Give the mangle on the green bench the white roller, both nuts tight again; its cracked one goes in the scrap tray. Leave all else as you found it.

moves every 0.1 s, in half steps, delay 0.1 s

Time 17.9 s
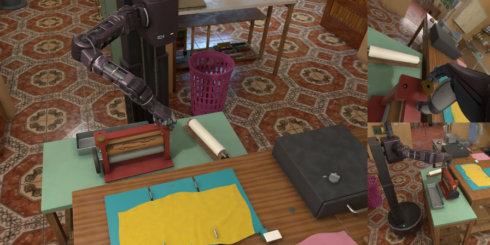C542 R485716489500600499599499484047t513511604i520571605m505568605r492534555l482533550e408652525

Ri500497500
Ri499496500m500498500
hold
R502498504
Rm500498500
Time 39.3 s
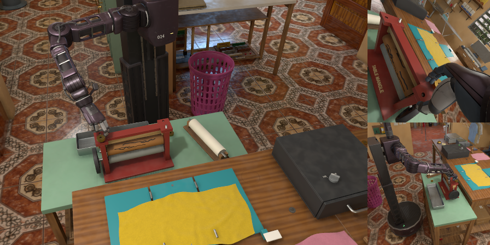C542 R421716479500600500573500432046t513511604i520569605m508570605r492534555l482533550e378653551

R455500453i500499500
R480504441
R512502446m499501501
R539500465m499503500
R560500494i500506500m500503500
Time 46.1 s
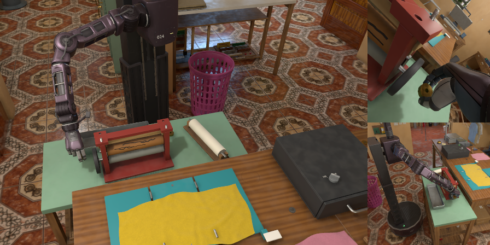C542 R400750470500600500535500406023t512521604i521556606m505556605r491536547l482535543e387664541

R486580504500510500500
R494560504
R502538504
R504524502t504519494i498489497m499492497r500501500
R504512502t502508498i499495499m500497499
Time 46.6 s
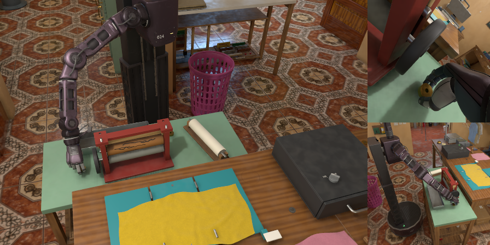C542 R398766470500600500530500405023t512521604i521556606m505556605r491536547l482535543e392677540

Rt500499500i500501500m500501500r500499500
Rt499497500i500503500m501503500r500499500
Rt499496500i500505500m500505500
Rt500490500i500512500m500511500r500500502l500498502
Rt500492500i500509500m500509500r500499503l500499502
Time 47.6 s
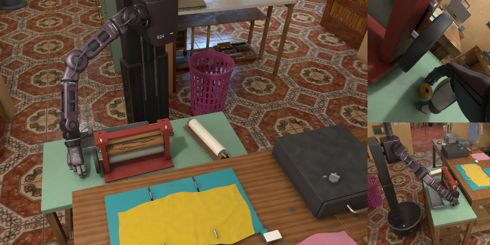C542 R398768470500600500530500405044t512511605i520567605m505568605r492534555l482534548e393678540

Rl500500501
Rl500500501
Rr500500501l500500501
hold
R502486500
R502458500l500500501
R504428502
R512412504e466426511
R520408507l501499500
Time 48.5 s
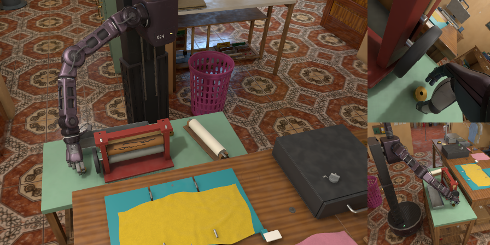C542 R398758470500600500530500405044t512511605i520567605m505568605r492534556l482533550e388667541

R526402507
R526398507
R528394509
R530390509
R534390509
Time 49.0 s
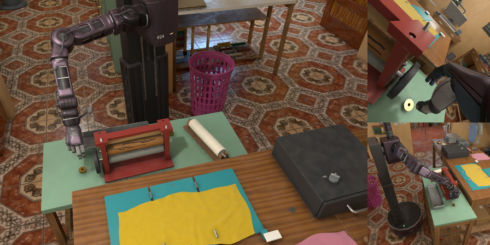C542 R404734472500600500530500405044t512511605i520567605m505568605r492534556l482533550e379654549

R538394509
R554404512
R572418514500498500500
R591446519
R603474521
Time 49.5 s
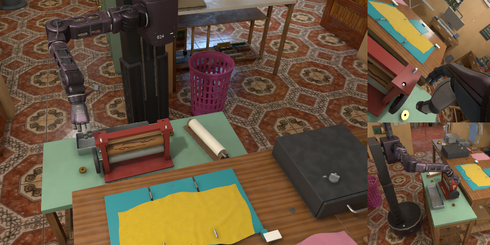C542 R416710475499600499531500405044t512511605i520567605m505568605r492534556l482533550e377650553

R613492523
R615498523
R613504523502498500500
R609508523
R589518519500498500500
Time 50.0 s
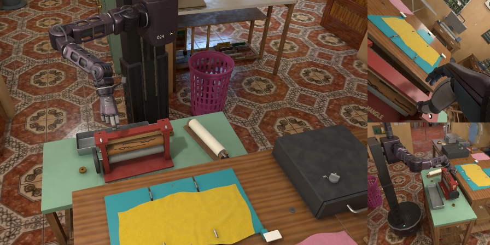C542 R443709481499600500531500405044t512511605i520567605m505568605r492534556l482533550e384655543

R568526514
R538522509
hold
hold
hold
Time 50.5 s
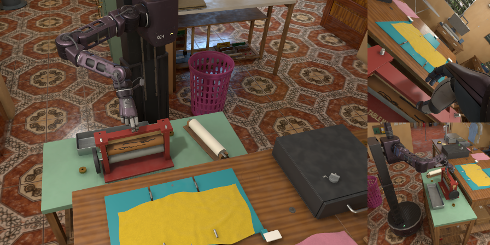C542 R455713483499600500532500405044t512511605i520567605m505568605r492534556l482533550e389658538

R500518504
R500534504
R502542504500500498500
R502536502
R502522502
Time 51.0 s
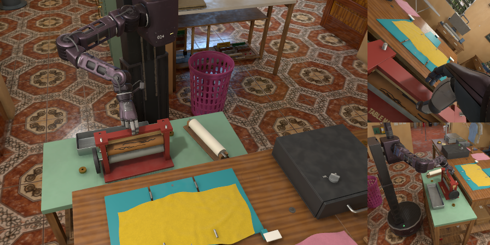C542 R455719483500600500532500405044t512511605i520567605m505568605r492534556l482533550e389660538

hold
hold
Rt500505500i500495500m500495500
hold
Rt500505500
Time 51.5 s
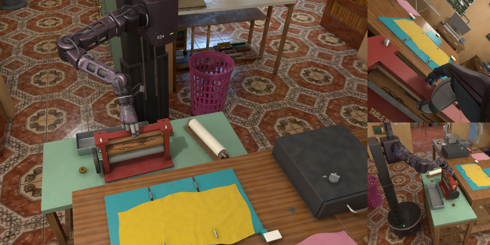C542 R455721483500600500532500405038t512514605i520564605m505564605r492534556l482533550e390660538

Rt500504500i500496500m500496500
Rt500504500i500496501m500496501
Rt500504500m500496501
Rt500504500i500501500m500495500
Rt500505499i500497499m500497499
Rt501516496i499492498m500493497r500500498l500501499
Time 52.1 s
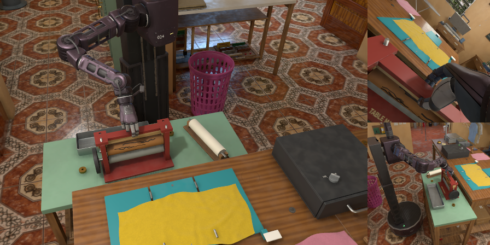C542 R455721483500600500532500405028t513519605i520560605m505560606r492534555l482533550e390660538

Rt502526492i499487497m499488495l500500498
Rt503528490i499486496m499487494r500500497
Rt503528490m499486495l501500498
Ri499486496r500500498l501500498
Rm500486495r500500498
Rr500500498l500500498
hold
Rr500500498l500500498
R502496500
R502494498
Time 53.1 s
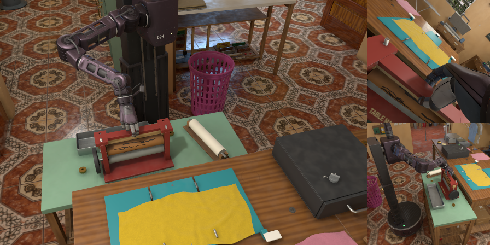C542 R455721483500600500532500405026t513520604i520559605m506559605r492534550l482533545e390660538

R502490500r500501498l500501499
R502488502
hold
R502494502
hold
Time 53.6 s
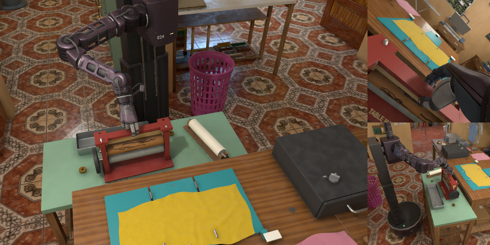C542 R455720483500600500532500405027t513520605i520559605m506559605r492534548l482534543e390660538

hold
R502494502
hold
R502490502
R500488502
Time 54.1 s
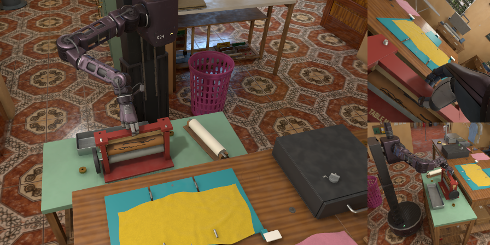C542 R455720483500600500532500405027t513520605i520559605m506559605r492534548l482534543e390660538

hold
hold
hold
R502492504
R502486504
R502478504
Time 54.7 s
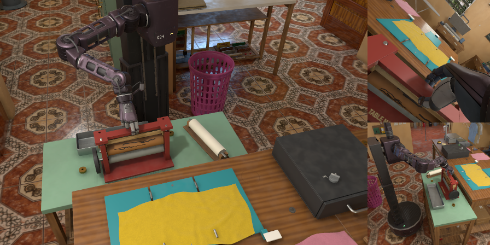C542 R455718483500600500532500405027t513520605i520559605m506559605r492534548l482534543e389659538

R500474502
R500466502
R502464502
R502458502
R502454504
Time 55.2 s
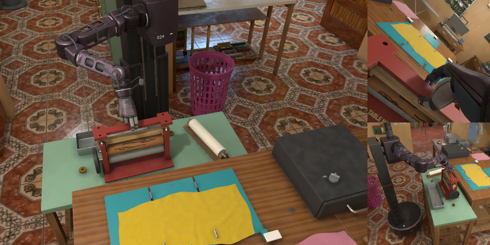C542 R455711483500600500532500405027t513520605i520559605m506559605r492534548l482534543e388658539

R502446502
R498448502500502500500
R474466499500514500500
R448488498500528500500
R428500498500536500500
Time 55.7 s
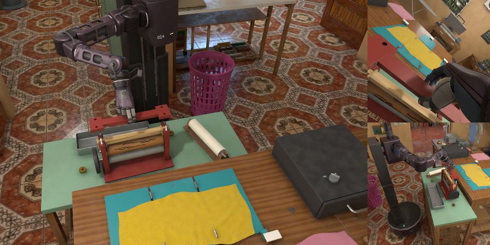C542 R450702482500600500523500403027t513520605i521559605m506559605r492534548l482534543e386655541

R424504498500538502500
R422504496500540502500
R424504496500540502500
R424504496500540500500
R422504496500540500500
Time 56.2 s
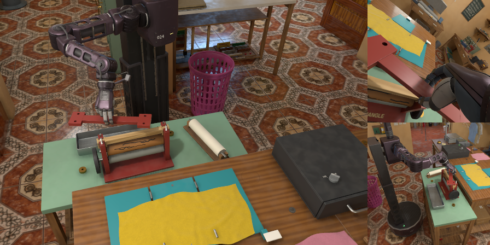C542 R430704481500600500490500401027t513520605i521559605m506559605r492534548l482534543e380652547

R422502496500540500500
R424502496500540502500
R424504496502540502500t504528489r499501499l500501499e490500514
R426504496502538502500
R426504496500538502500
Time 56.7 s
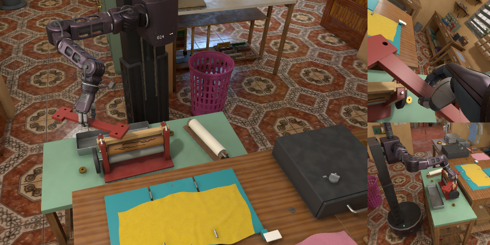C542 R411706479500600501457501410026t513520604i521559605m506559605r491535547l482535543e378651552

R424506496500540502500
R430512496500540500500
R436522496500538500500
R440546496500534502500
R440570496500528502500
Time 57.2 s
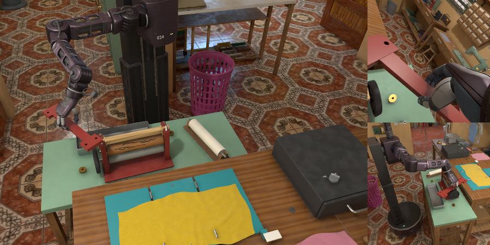C542 R393712477500600501430501429026t514520604i521559605m506559605r491535547l482535543e377651552

R444588498500524502500
R452596499500522502500
R460602499500522502500
R462604499500522500500
R460602499498520500500e537544459
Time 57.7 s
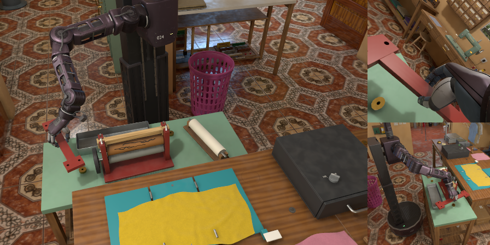C542 R381737476500600502417501444026t514520604i521559605m506559605r491535547l482535543e383658545

R460602499498520500500e543552457
R462598499500520502500e551560459
R468590497500518502500e555570462
R478568499500512502500e547560473
R492546502e534544485
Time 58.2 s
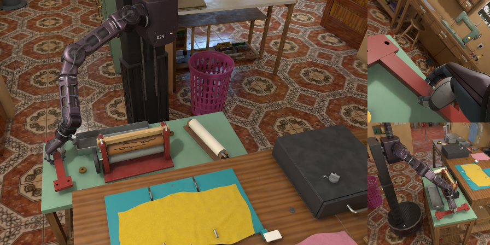C542 R372761475500600502409501457026t514520604i521559605m506559605r491535547l482535543e394672536

R502520504t501528490i497485496r500501500
R504504504
hold
hold
hold
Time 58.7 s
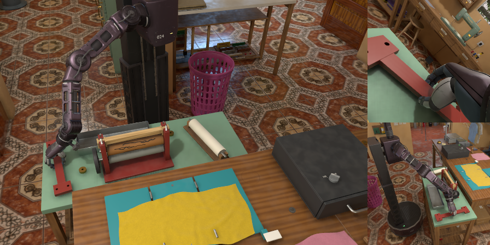C542 R372764475500600502409501458026t513520604i519559605m506559605r491536547l482535543e397675535

hold
hold
hold
hold
R504500502496500500500
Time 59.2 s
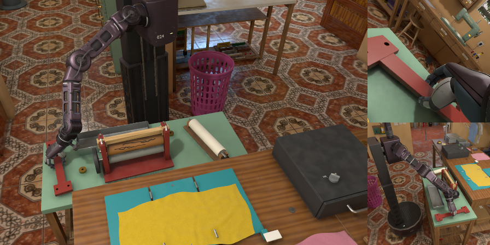C542 R372764475500600502409501458027t513520604i519559605m506559605r491536547l482535543e397675535

R504506502494498500500
R504510504494498500500
R502512504t501521493i500489497m499489496
Rt500507498i500496499m500496499
R502500502t500499500i500501500m500501500
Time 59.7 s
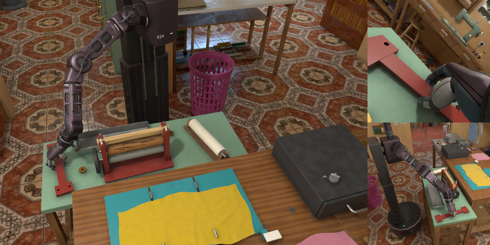C542 R372767475500600499410499457027t513519604i520559605m505559605r491536547l482535543e397677536

Rt500497500i499503500m500503500
Rt500496500i499505500m500505500
Rt500491500i500510500m500510500r500498502l500499503
Rt500493500i501506500m500506500r500498505
Rt500496500i501503500r500499504l500498505
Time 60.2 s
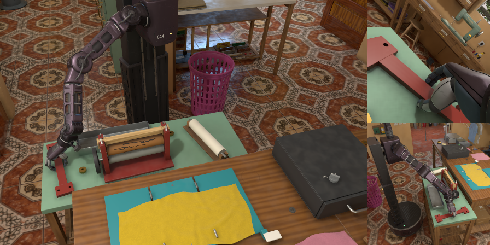C542 R372767475500600498410499457045t512511605i519568605m505568606r491534549l482534545e398677536

Rl500499502
Rr500500502
Rl501500501
Rr500500502
Rr500500502
Rt500501500l500500501
R502482502r500500502l500500501
R502452502l500500501
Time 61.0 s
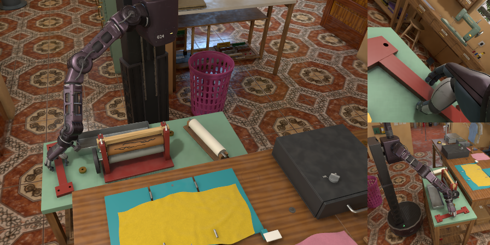C542 R372766475500600499410499457045t512511604i520568605m505568605r491534554l482533548e397676536

R510422502500494500500t500503500i500499500m500498500l500500502
R528404505500486500500t501512499i500494500m500494499r500500499l501500500
R544398507500480498500t500504500i500498500m500498500r500499500l501500501
R552394508500478498500t501514497i500492499m500493498r500500498l501500499
R558396506500474500500t500497500i500499500m500499500r500500501l500500501
